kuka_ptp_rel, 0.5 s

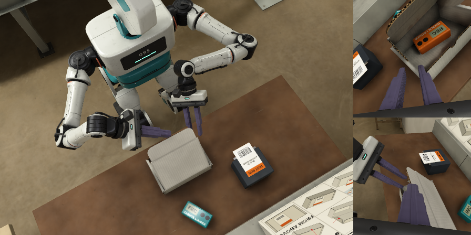R joints 83 37 -33 95 -83 92 -7, 511 -99 229, 32 71 -62, 91 -41 0, 0. L joints 90 26 -69 117 -125 91 41, 522 15 98, 70 -24 -67, -56 -77 -31, 27. Torso joints 202. Base. Camera 863 -195 1330, -33 13 -93, 50 86 -5

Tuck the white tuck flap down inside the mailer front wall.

R: PTP_REL {A1 9.23, A2 -12.95, A3 -4.09, A4 -20.60, A5 2.28, A6 4.66, A7 -13.13}
R: GRIP(0.1)
L: PTP_REL {A1 0.02, A2 -0.06, A3 -0.01, A4 -0.05, A5 -0.01, A6 0.03, A7 0.00}
